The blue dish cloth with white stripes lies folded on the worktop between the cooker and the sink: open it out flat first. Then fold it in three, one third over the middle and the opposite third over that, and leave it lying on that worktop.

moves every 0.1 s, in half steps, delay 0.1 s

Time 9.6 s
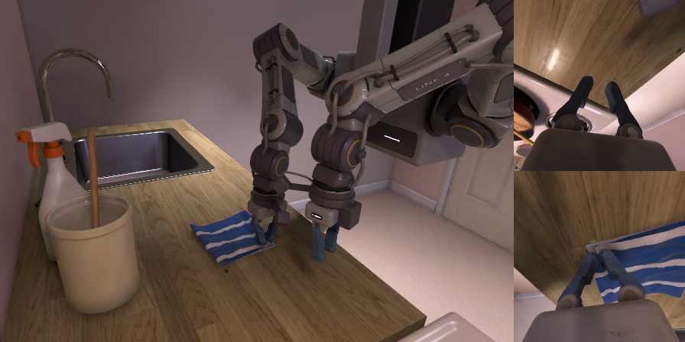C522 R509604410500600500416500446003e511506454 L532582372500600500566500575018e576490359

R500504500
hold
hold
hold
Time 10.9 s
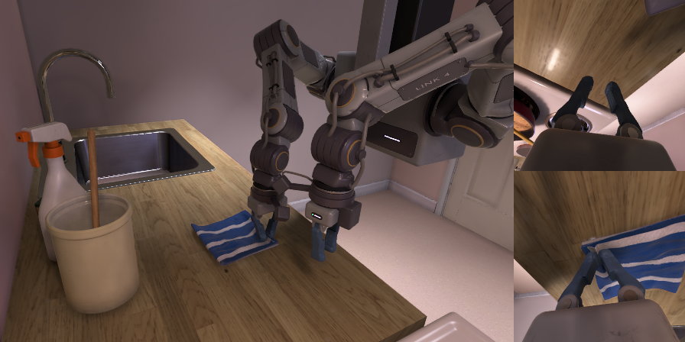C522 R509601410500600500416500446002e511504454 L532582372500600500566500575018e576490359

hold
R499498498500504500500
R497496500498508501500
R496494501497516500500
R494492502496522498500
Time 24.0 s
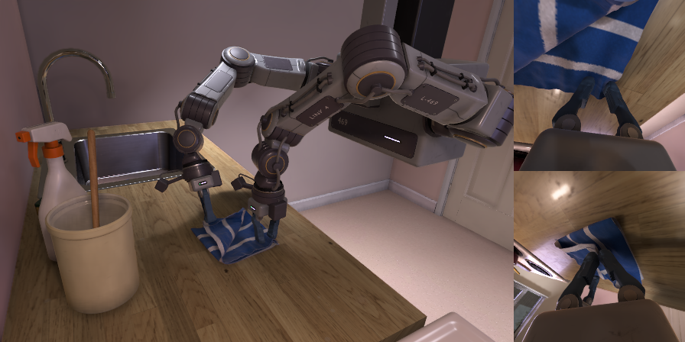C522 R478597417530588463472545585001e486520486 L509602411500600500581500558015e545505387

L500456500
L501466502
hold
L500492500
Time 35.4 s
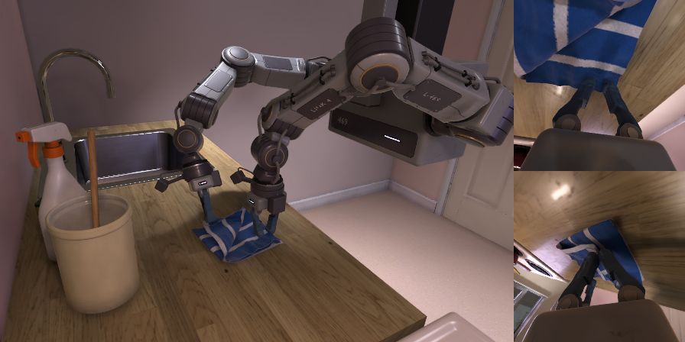C522 R478597417530588463472545585001e486520486 L509600411500600500582500557012e545504386

L519514519500496500500
L515518514
L509522508
L504522505
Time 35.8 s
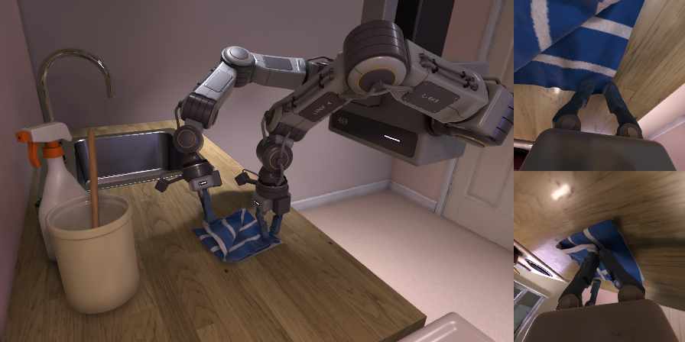C522 R478597417530588463472545585001e486520486 L511602414500600500581500559012e545505387

L501520502
hold
hold
hold
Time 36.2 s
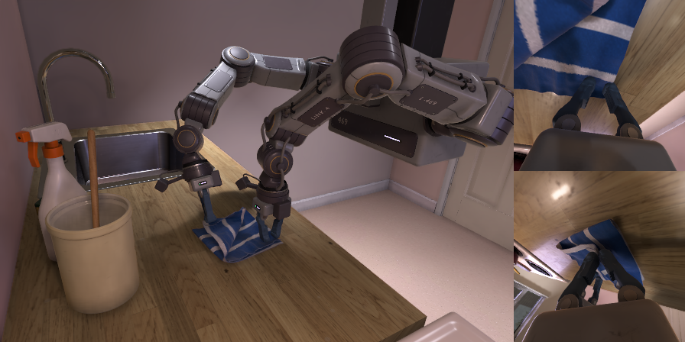C522 R478597417530588463472545585001e486520486 L512604414500600500581500559012e544507387

L500504500500500500494
L500504500500500500494
L500504500500500500494
hold
L499502498500500500495
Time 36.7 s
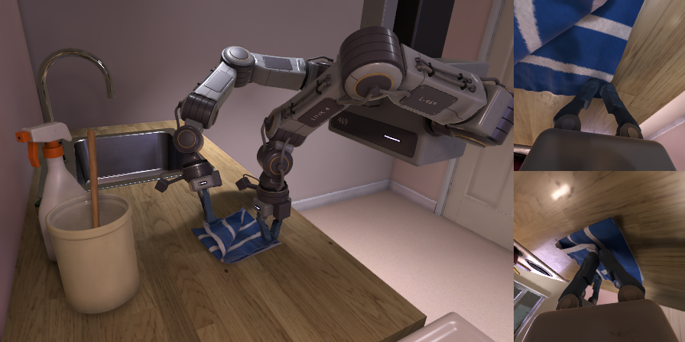C522 R478597417530588463472545585001e486520486 L512604414500600500581500559002e544507387

hold
hold
L500502500
hold
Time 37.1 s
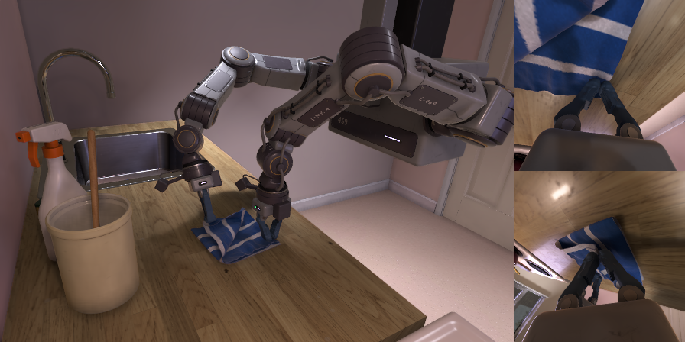C522 R478597417530588463472545585001e486520486 L512605414500600500581500559000e544507387

hold
L500500500
L500494500
L500490500
L500484500
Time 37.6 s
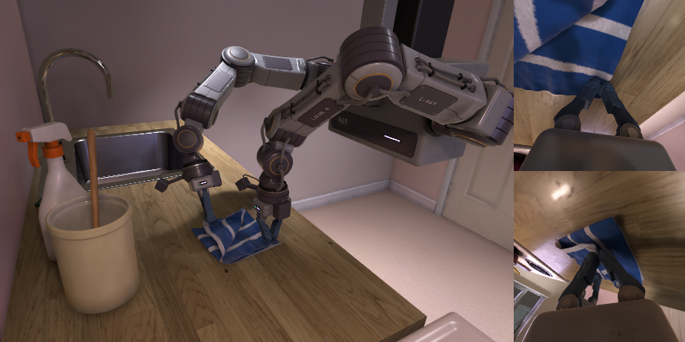C522 R478597417530588463472545585001e486520486 L512604414500600500581500559000e544507387

L500486500
L500490500
hold
hold
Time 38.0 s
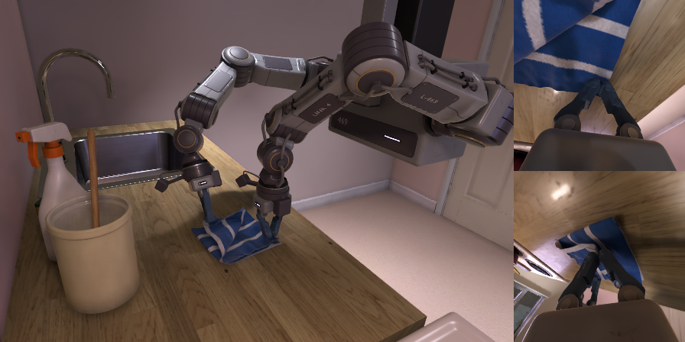C522 R478597417530588463472545585001e486520486 L512602414500600500581500559000e545505387

hold
L496498498500500500510
L494498495500498500514
L490498493
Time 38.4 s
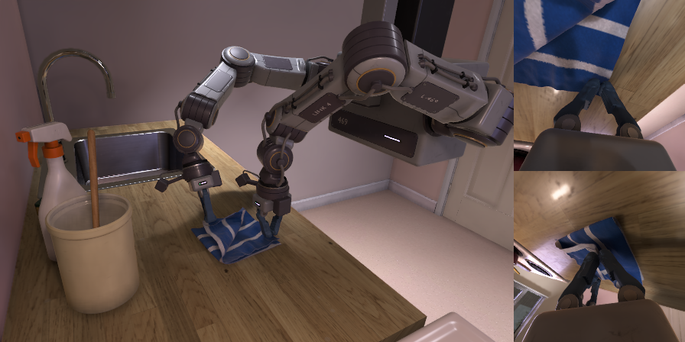C522 R478597417530588463472545585001e486520486 L511602414500600500581500559007e545505387

L490498493
L492504493500498500500
L496512498
L499518498
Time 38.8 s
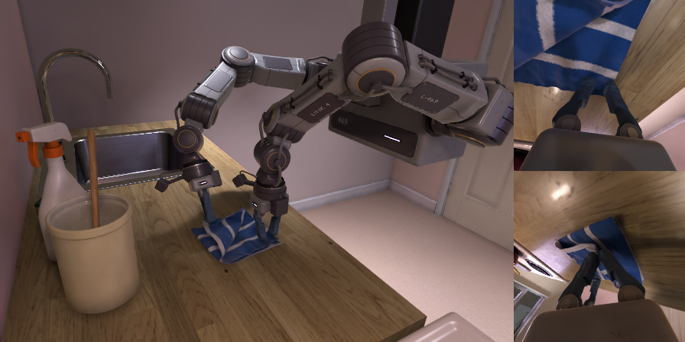C522 R478597417530588463472545585001e486520486 L510602413500600500580500560014e544506387

L500520500
hold
L500508500
L500506500500500500493
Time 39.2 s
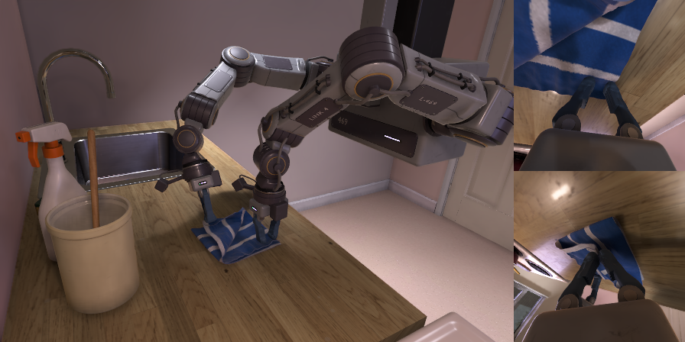C522 R478597417530588463472545585001e486520486 L510604413500600500580500560014e544507387

L500506500500500500493
L500506500500500500493
L500506500500500500495
hold
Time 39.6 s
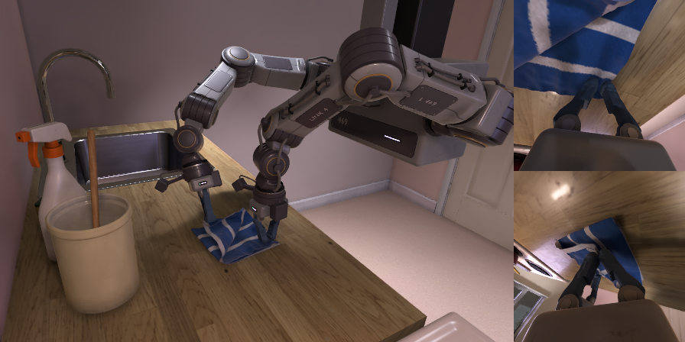C522 R478597417530588463472545585001e486520486 L510604413500600500580500560002e544507387

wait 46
L499500498
L499494498
L499488498
L500486500
L500488500
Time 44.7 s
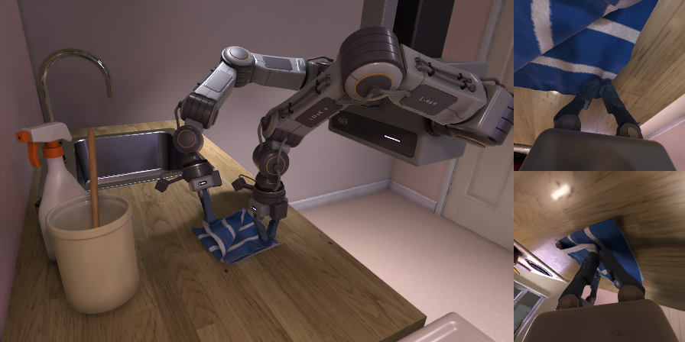C522 R478597417530588463472545585001e486520486 L510603413500600500580500560002e544507387

hold
hold
hold
hold
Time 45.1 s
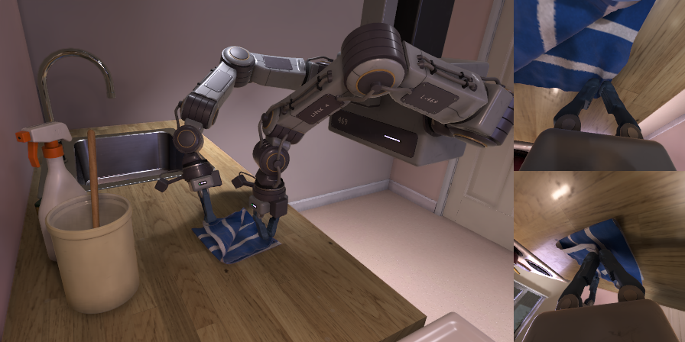C522 R478597417530588463472545585001e486520486 L510602413500600500580500560001e544506387

R500490500 L502484499
R501480502 L503470498
R503472500 L502458496
R503472500 L502458496
R503478500 L502468496
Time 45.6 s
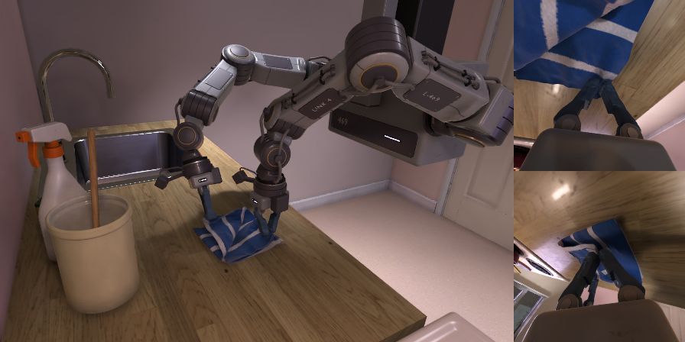C522 R478595417530588463472545585001e486519486 L510599412500600500580500560001e546503386

hold
hold
hold
hold
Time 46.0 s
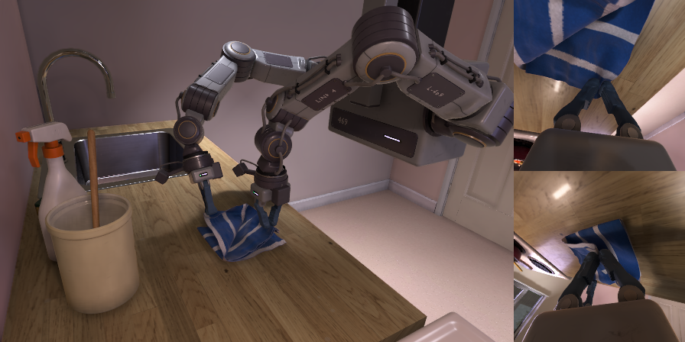C522 R479592417530588463472545585001e487517487 L510595412500600500580500560001e547500386

R498498501 L500496500
R498494501502504499500 L499492498
R498486501504506499500 L499486498
R498480501506510498500 L499480496e507494490
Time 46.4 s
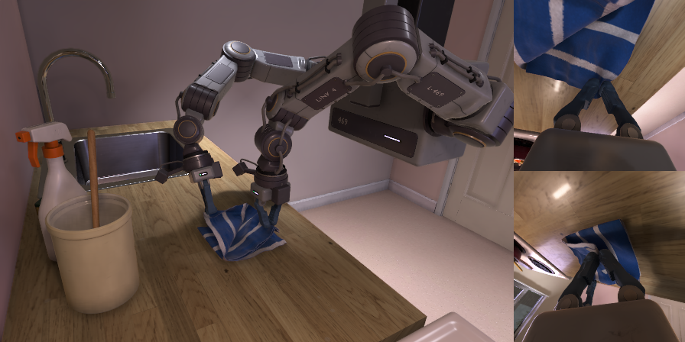C522 R479592417530588463472545585001e487517487 L510594412500600500580500560001e547500386

R500476503507512500500 L500474493502502499500e510490490
R499472506509516498500 L501470492
R502464509512520499500 L502462486502502496500
R505454514513524498500 L503454480502502496500
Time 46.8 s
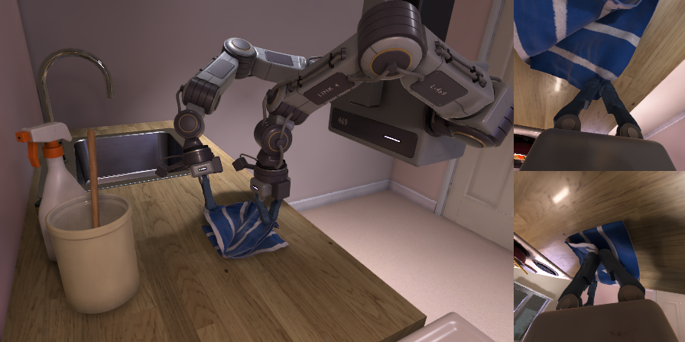C522 R478588418528589465478542588001e487515488 L510591411501600501581499559001e549498385

R510446520518530497500 L505444474504504495500
R512440526520536497500e506466518 L507436470504504495500
R515436531522538496500 L511432467504504492500
R518432531525540497500 L511430465504504492500
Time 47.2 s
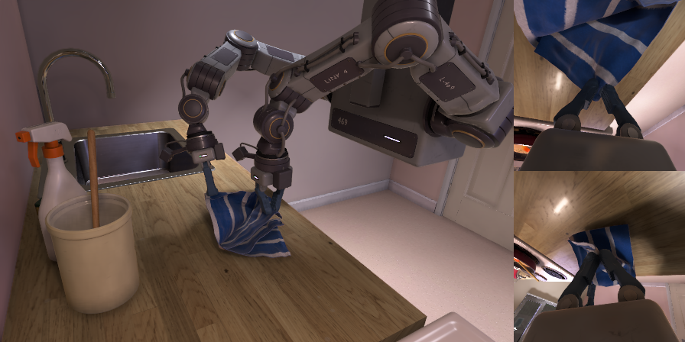C522 R480579421523592469494533594001e488508491 L511581407503600502582496558001e554492382

R520434535525540497500 L512430466504504492500
R523434535525542497500 L516430468504504492500
R527434537526542495500 L521432472504504492500
R532434541526544495500 L529432476504504492500
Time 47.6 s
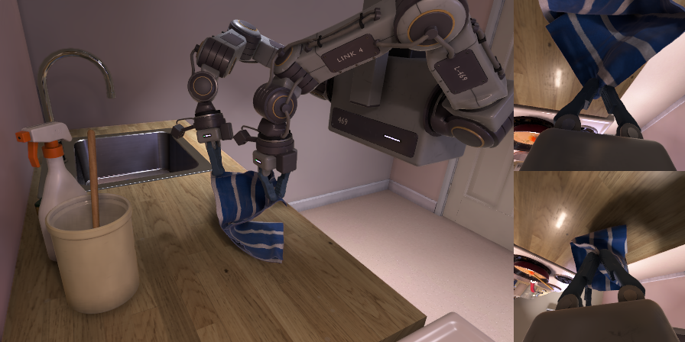C522 R483569426519595476516521596001e490502494 L513570401507600505583491556001e560486380

R539434543526544495500e527448513 L539430479505504494500
R546432548528546494500e535438517 L547430483504504492500
R550432550528546494500e543432518 L554430485504504492500
R554434553529546496500e549432519 L557432490504506492500
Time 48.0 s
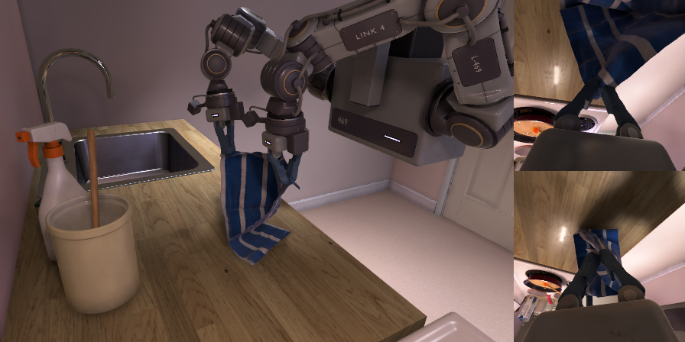C522 R489558433516598485539507592001e495493496 L519559398511599507583487554001e568480378

R555438551526544495500e547438520 L560436493504506492500
R555444551526542495500e549442519 L560440498504506492500
R556450549524540495500e547448520 L556448501
R556456546522536496500e544454520 L554454505502504493500
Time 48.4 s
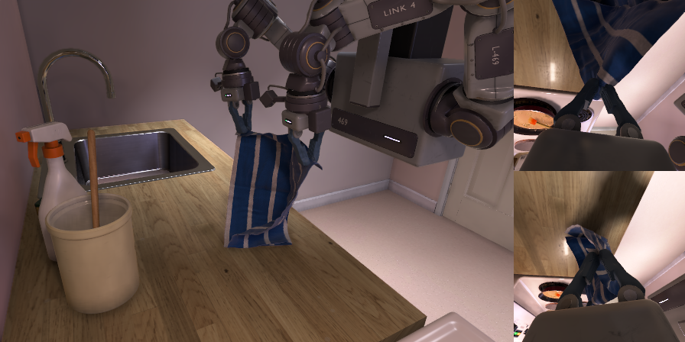C522 R497549441516599495560494580001e502484500 L528549397514599509584483551001e578475377

R556460543522534496500e537464520 L554460510502504493500
R558464542519532496500 L554464513
R561466542519530496500 L556466516504502495500e542492486
R562468541518528497500e530478527 L559468519504502495500e542496486
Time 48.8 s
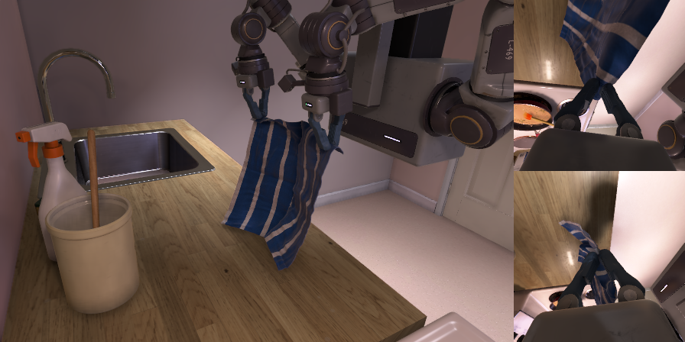C522 R505543447517599502572486568001e507479503 L536543398517598510585481549001e584473376

R562472541518526497500e530480527 L557470520502502493500
R560474538515524497500 L555474521502502493500
R552478534514522495500 L549478519e529502486
R543482528512518496500 L542482516502502496500e520506480
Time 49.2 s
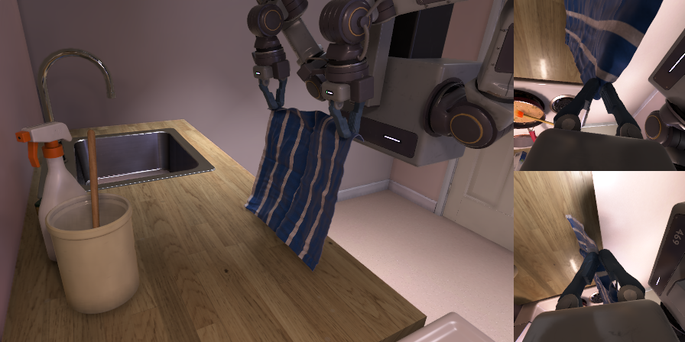C522 R515538454519598508582479554001e511476508 L546538402520597511585477548001e592472374

R531488519 L528488511e511508482
R521492512506508498500 L519492509
hold
R505498504
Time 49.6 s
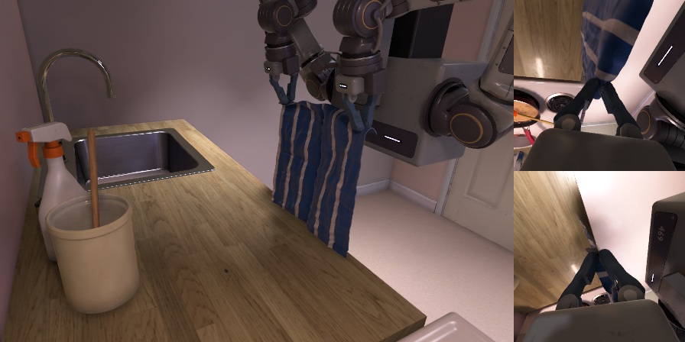C522 R520536457521597511585476547001e512476510 L550536403521597512585476547001e593473372

hold
hold
R500500500
hold
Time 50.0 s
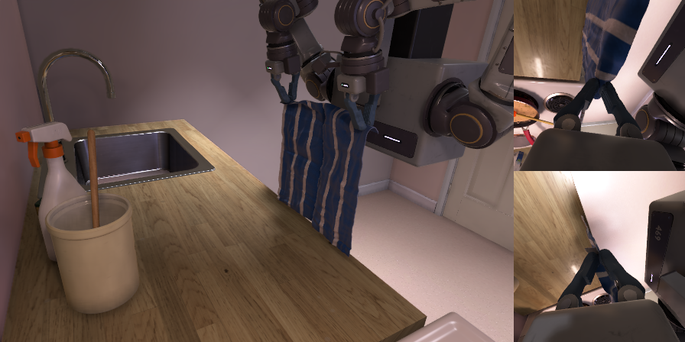C522 R521536457521597512585476547001e512476510 L550536404521597512585476547001e593473372

hold
hold
hold
hold
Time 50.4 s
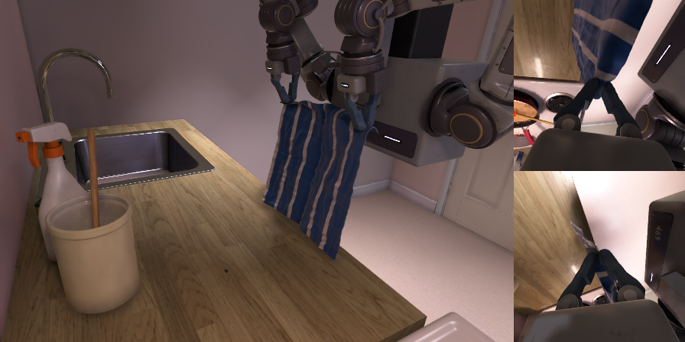C522 R521536457521597512585476547001e512476510 L550536404521597512585476547001e593473372

hold
hold
hold
hold
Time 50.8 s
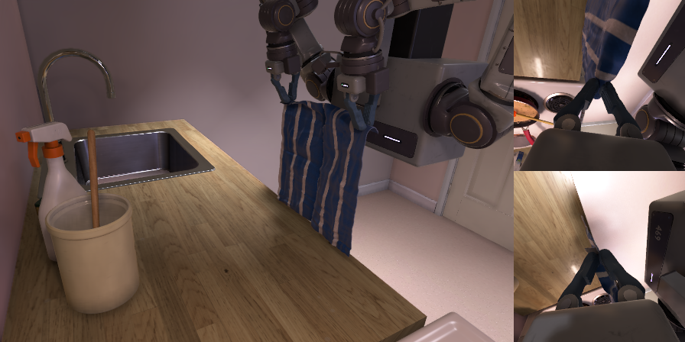C522 R521536457521597512585476547001e512476510 L550536404521597512585476547001e593473372

hold
hold
hold
hold
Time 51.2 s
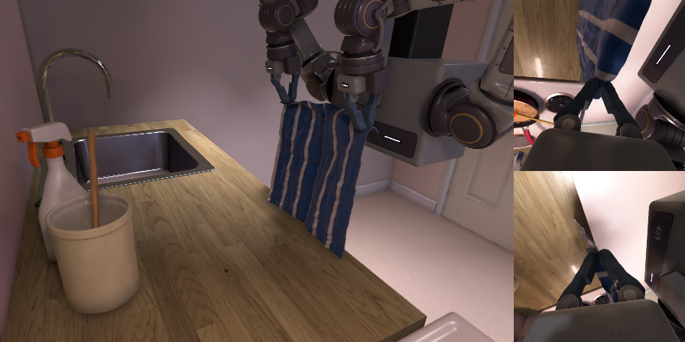C522 R521536457521597512585476547001e512476510 L550536404521597512585476547001e593473372

hold
hold
hold
hold
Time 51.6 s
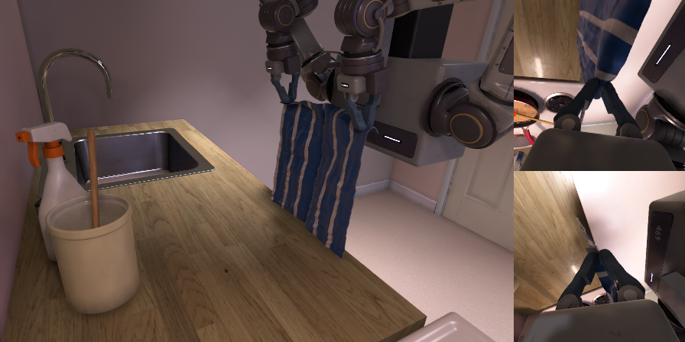C522 R521536457521597512585476547001e512476510 L550536404521597512585476547001e593473372

hold
hold
hold
hold
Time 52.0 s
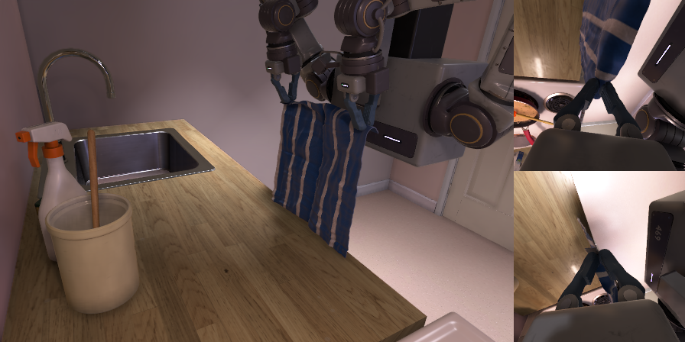C522 R521536457521597512585476547001e512476510 L550536404521597512585476547001e593473372

hold
hold
hold
hold
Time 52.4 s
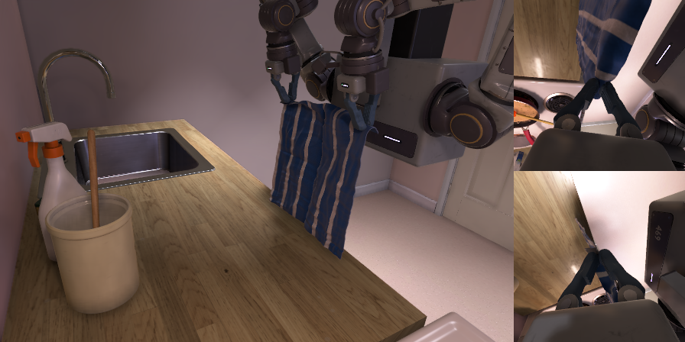C522 R521536457521597512585476547001e512476510 L550536404521597512585476547001e593473372

hold
hold
hold
hold
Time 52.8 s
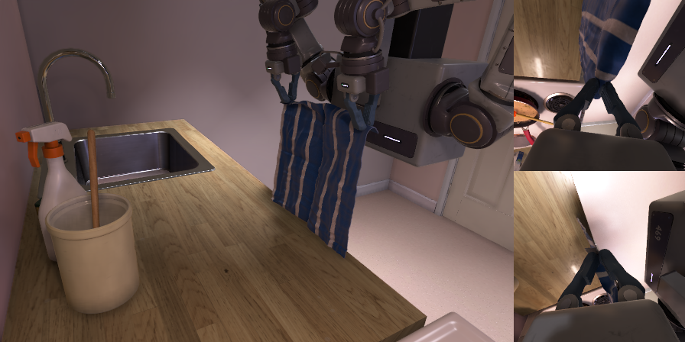C522 R521536457521597512585476547001e512476510 L550536404521597512585476547001e593473372

R491504494498500501500 L491504494
R480510490500500503500 L482510489500500503500
R464520482496500505500 L466520480496500505500
R451528474496500508500 L453528473496500508500
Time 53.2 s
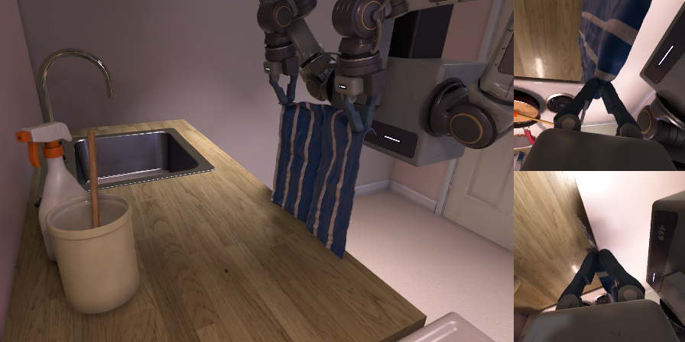C522 R519536457521597511585476547001e512476509 L549537403521597511585476547001e593473372

R442538468496500508500 L442538468494500509500
R436546463494500509500 L434546464494500509500
R429562461495500511500 L428562459495500511500
R421576456494500512500 L421576456494500512500
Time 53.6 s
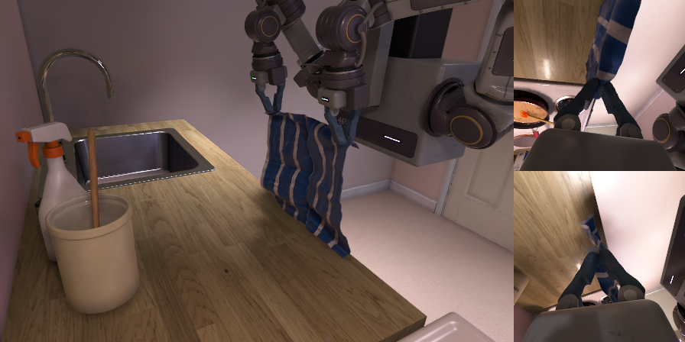C522 R509544451516598509586481547001e509478503 L538544397516598509586482548001e585475373

R414592454492500513500 L414592451492500513500
R409602450492500513500 L409602450492500513500
R406608450492500513500 L408608449492500513500
R405608448492500513500 L406608447492500513500e415562493
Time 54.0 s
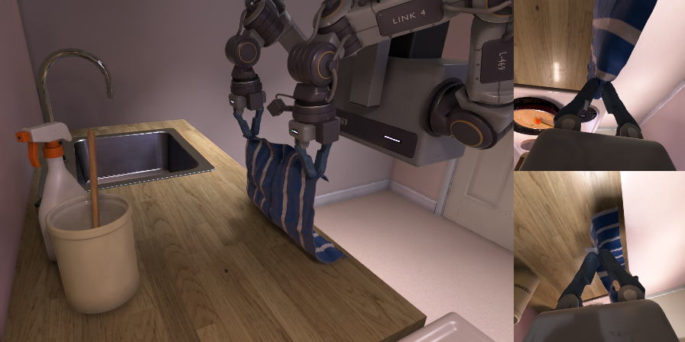C522 R497556444512599506587487548001e504482496 L527557391511599506587487548001e576479373

R406606450492500513500 L408608449494500512500
R407604452494500512500 L409606450494500512500
R407604452494500512500 L409604450494500512500
R409604450494500512500 L409602450495500511500
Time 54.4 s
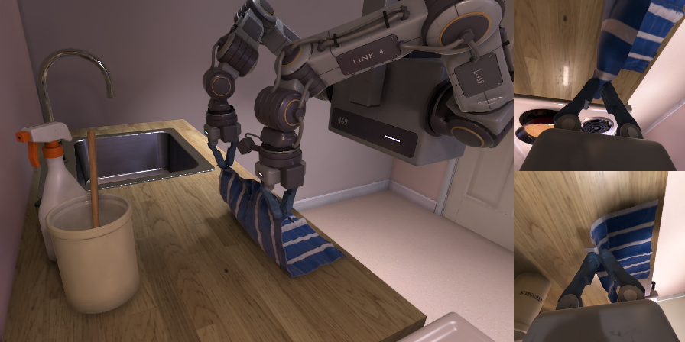C522 R481575435506600503587493548001e497494483 L511575382506600503587494548001e560491373

R410602452 L410600449495502511500
R414596454494500509500 L413596452
R421586456 L421586456496500508500
R429576461 L430576462
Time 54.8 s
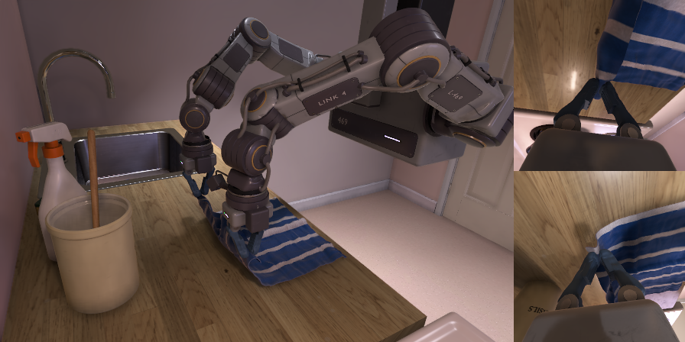C522 R467590428502600501588498548001e495507472 L497590374502600501588498548001e549505376

R437568465 L437568465
R442560468 L442562468
R450550472 L450550472
R461540477 L459540481
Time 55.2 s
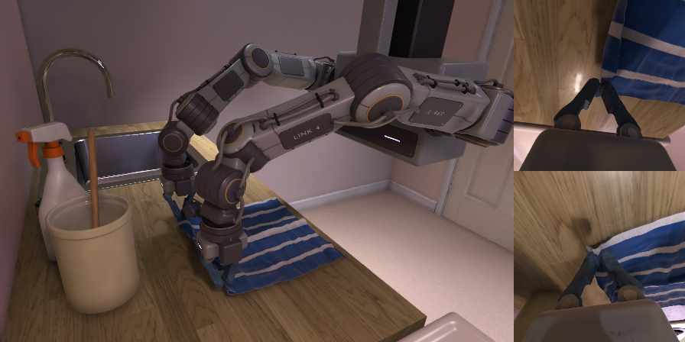C522 R458600423501600501588499548001e497521463 L488600369501600500587499549001e543519381

R474526482 L473526487
L484514495
hold
hold
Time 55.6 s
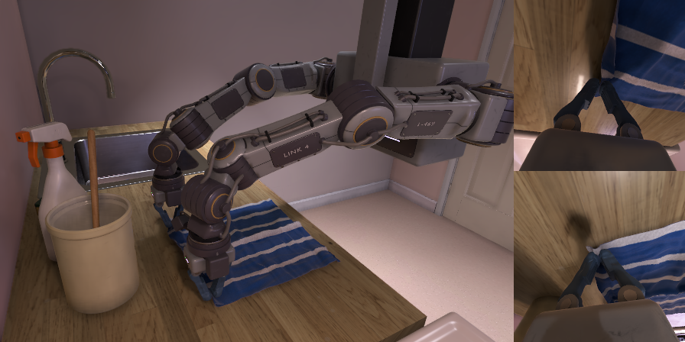C522 R455603421501600500588499548001e499528459 L485603367500600500587500548001e541526384

hold
hold
R500500500500500500517 L500500500500500500516
hold
hold
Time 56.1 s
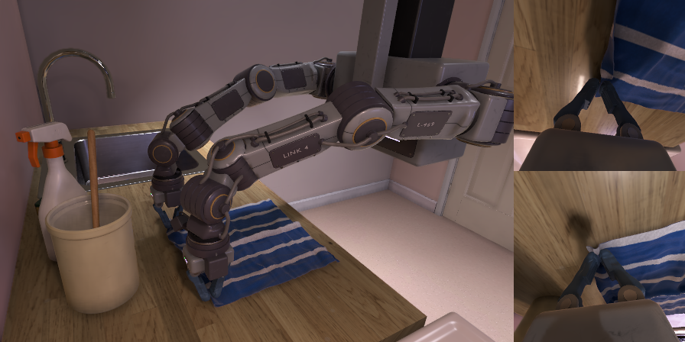C522 R455603421501600500588499548002e500528459 L484603367500600500587500548007e541526384

hold
hold
hold
R500500500498500501504 L500500500500500500505
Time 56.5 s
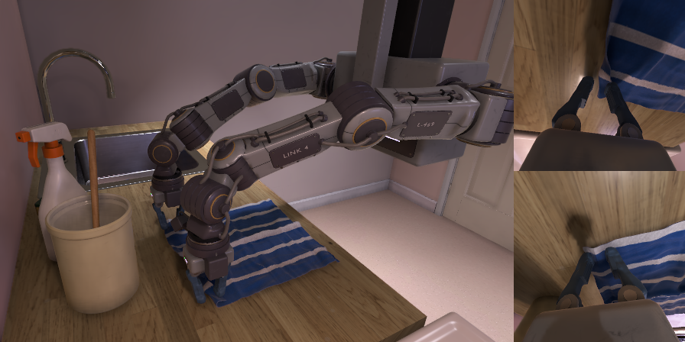C522 R455603421501600500588499548018e500528459 L484603367500600500587500548017e541526384

R496500498498500504500 L496500498500500503500
R492500496498500507500 L492500496496500505500
R486498491495500511500 L486500491493500510500
R479498488493500515500 L479498488491500514500
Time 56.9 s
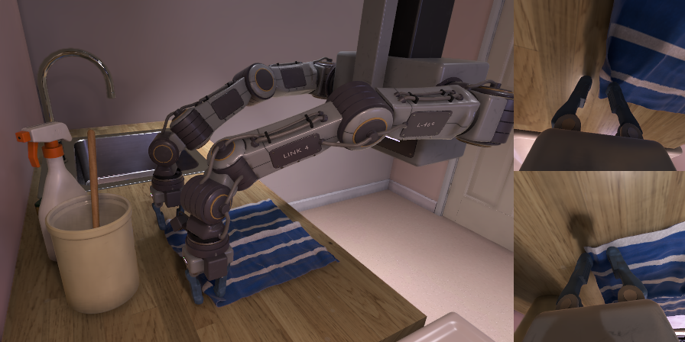C522 R454603421498600499588502548022e499528460 L484603367499600499588501548022e541526384

R475498486492500516500 L475498486492500516500
R475496486491500514500 L475494486492500516500
R479486488493500510500 L479486488
R484476492496500508500 L484476492496500508500
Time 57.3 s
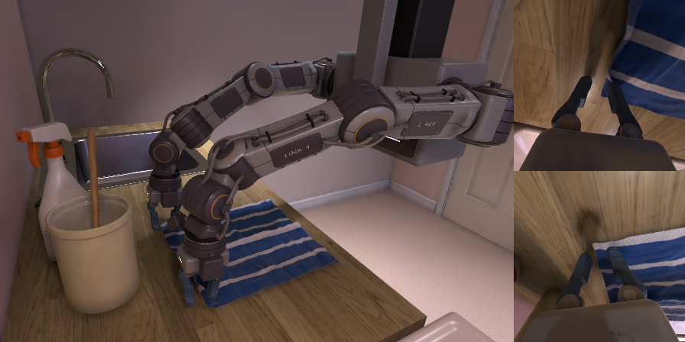C522 R450603419490599494587511548022e499527460 L480603365490599494587511548022e541525383

R491468494 L489468495
R500464500 L500464500
R521462512500500500500 L521462512500500500500
R549462526502500496500 L547462527502500496500
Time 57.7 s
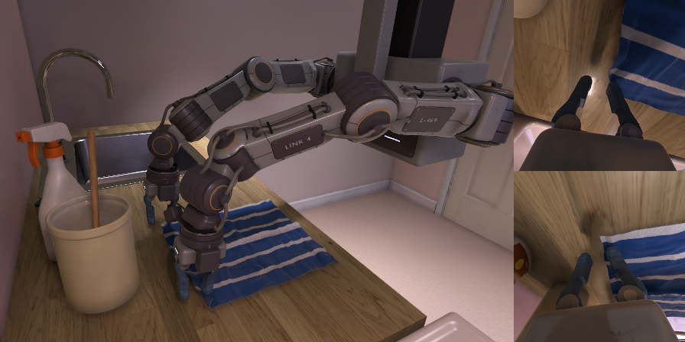C522 R450597418488599494587514548022e498522462 L479597364488599493587514548022e542520382

R581462542502500493500 L580462548504500495500e544406452
R609460554504500492500 L606460563504502492500e559402445
R629462561506498491500 L625462575506502491500e565412443
R639466567506498491500 L632468579505502489500
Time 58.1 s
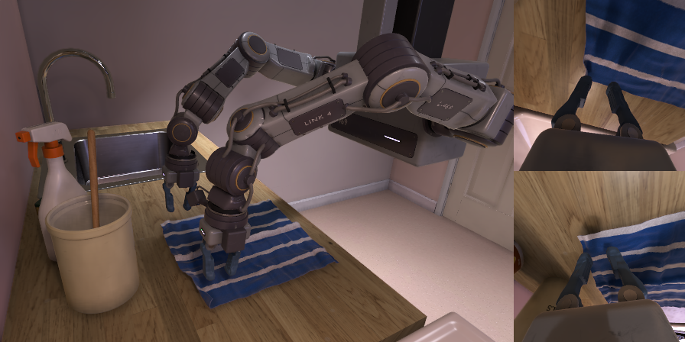C522 R464592426491599495587510547022e494508473 L493592373491599495587510548022e550506374

R634478568506498491500 L628478577506502491500
R626488564503500490500 L622488572506500491500
R622500562504500492500 L618500570504500492500
R622510562504500492500 L620510568504500492500
